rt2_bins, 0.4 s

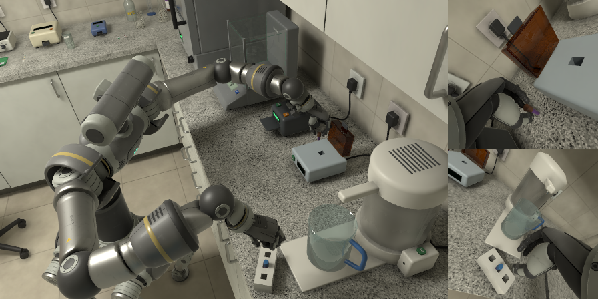R 734 -221 1042, 0 0 -100, 94 34 0, 23, tips 12 22 105, 20 57 105, 5 58 105, -8 34 56, -18 33 50. L 804 336 951, 0 0 -100, -99 -17 0, 17, tips 13 -25 104, 20 -54 105, 5 -54 105, -8 -34 56, -18 -33 50. Camera 861 -710 1782, -29 70 -65, 95 30 -10

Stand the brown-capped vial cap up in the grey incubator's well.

0 128 128 128 128 128 128 182 128 128 128 128 128 128 128 128 128 128 128 128 128 128 128 128 128 127 128 128 128 235 128 125 128 128 132 128 128 132 128 128 128 128 128 128 128
